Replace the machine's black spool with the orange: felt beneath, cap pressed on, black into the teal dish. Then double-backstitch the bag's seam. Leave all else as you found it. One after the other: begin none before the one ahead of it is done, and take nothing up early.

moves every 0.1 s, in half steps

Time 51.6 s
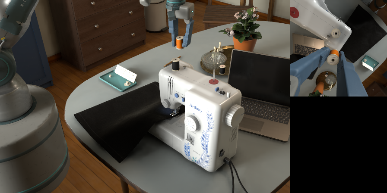C535 R521647539499600500415499553027e441542505

R553468434
R548476438500496498500
R549482434
R555486426
R559494424
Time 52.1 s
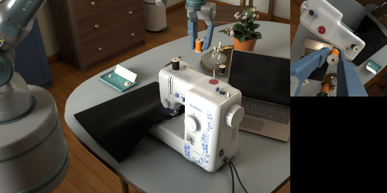C535 R536642520499600500414499551027e448545497

R557498428
R546500440
R534500452
R520500470
R510498484
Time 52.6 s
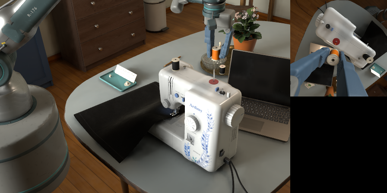C535 R546643507499600500414499551027e455552491

R504496492
hold
R498498498
hold
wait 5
R494498502
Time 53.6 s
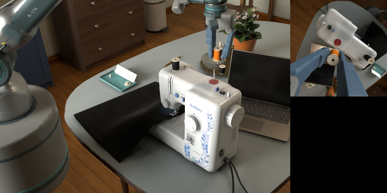C535 R547643506500600500414500551027e456552491

hold
R494496502
hold
hold
R492502494
R488508486
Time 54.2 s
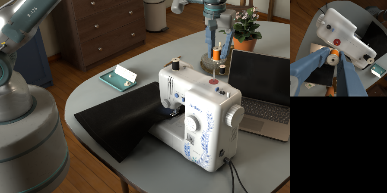C535 R546643506500600500414500551027e455552491

R486514480
R484516478
R488516484
R492516492
R496514498
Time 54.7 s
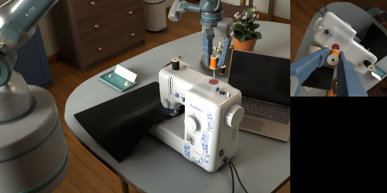C535 R543648502500600500414500551027e454550489

R496510500
R496506500
R496504500
R496502500
hold
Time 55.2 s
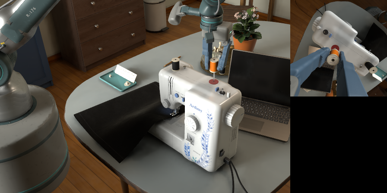C535 R543651502500600500414500551027e455551489

hold
hold
R496506500
R498516500
R498528500
R496534500
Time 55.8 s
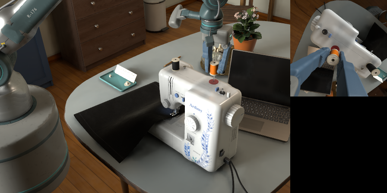C535 R544654502500600500414500551027e456553489

R496532498
R496522498
R498514500
R498508500
hold
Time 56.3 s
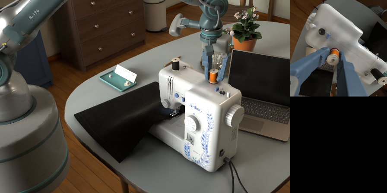C535 R543661502500600500414500551027e458555489

R496498500
hold
hold
R496498500500500500510
hold
hold
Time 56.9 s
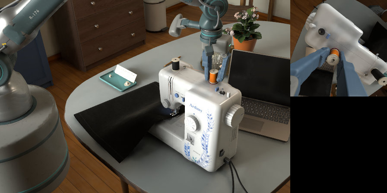C535 R543661502500600500414500551030e458555489

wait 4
R498496500
hold
hold
R494488500
R492476502
R492456502
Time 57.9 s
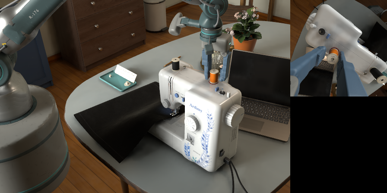C535 R543660502500600500414500551037e457554489

R494442502
R494438512
R488446526500502500500
R478464554500504502500
R469482578502504502500
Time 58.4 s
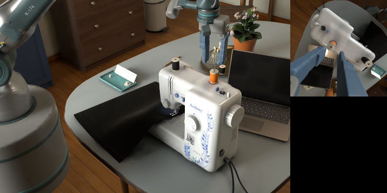C535 R542647506500600500414500552037e453549492

R463492596502506504500
R461492600502506504500
R461494602504506504500
R459498602504506502500
R455506598504506502500
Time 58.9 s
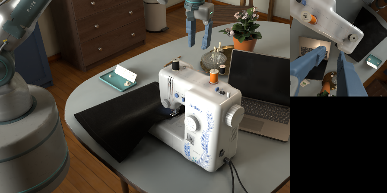C535 R533645532497600502417496556037e449548503

R449514596504506504500
R445526588504506504500
R441536582504506502500
R437544574504506502500
R435552569504506504500
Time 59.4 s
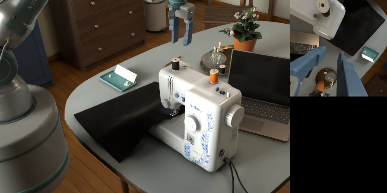C535 R518654559494600505421493561037e445549514

R434558565504506504500
R434560563504506504500
R432558563504506502500
R432558563504506502500
R432558563504506502500
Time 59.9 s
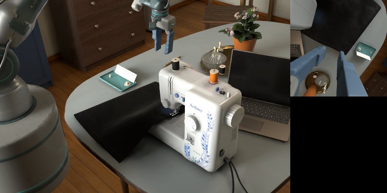C535 R503669574492599507425489565037e442552524

R434560561504506504500
R434558561504506504500
R432560561504504504500
R432558563504504502500
R434560563504506502500
